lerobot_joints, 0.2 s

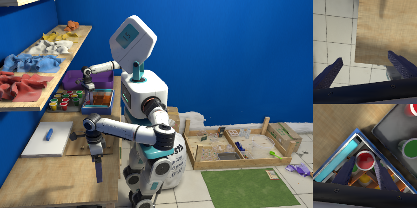R joints 89 101 -93 113 -91 86 -9, 305 -510 69, 0 0 -100, 34 -94 0, 55. L joints 132 72 -124 117 -77 90 -139, 380 349 162, 0 0 -100, 0 -100 0, 128. Torso joints 384. Base. Camera 462 1201 956, -35 -81 -47, -93 37 5
{"right_j1.pos": 88.8, "right_j2.pos": 101.4, "right_j3.pos": -92.9, "right_j4.pos": 112.5, "right_j5.pos": -91.2, "right_j6.pos": 86.3, "right_j7.pos": -8.8, "right_grip.pos": 43, "left_j1.pos": 131.7, "left_j2.pos": 72.3, "left_j3.pos": -123.9, "left_j4.pos": 116.7, "left_j5.pos": -76.6, "left_j6.pos": 90.4, "left_j7.pos": -139.1, "left_grip.pos": 100, "t1.pos": 384.4, "forward.pos": 0.0, "left.pos": 0.0, "turn_left.pos": 0.0}

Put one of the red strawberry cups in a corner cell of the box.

{"right_j1.pos": 88.3, "right_j2.pos": 101.3, "right_j3.pos": -93.5, "right_j4.pos": 112.4, "right_j5.pos": -91.5, "right_j6.pos": 85.3, "right_j7.pos": -8.8, "right_grip.pos": 47, "left_j1.pos": 131.7, "left_j2.pos": 72.3, "left_j3.pos": -123.9, "left_j4.pos": 116.7, "left_j5.pos": -76.7, "left_j6.pos": 90.3, "left_j7.pos": -139.1, "left_grip.pos": 100, "t1.pos": 384.6, "forward.pos": 0.0, "left.pos": 0.0, "turn_left.pos": 0.0}
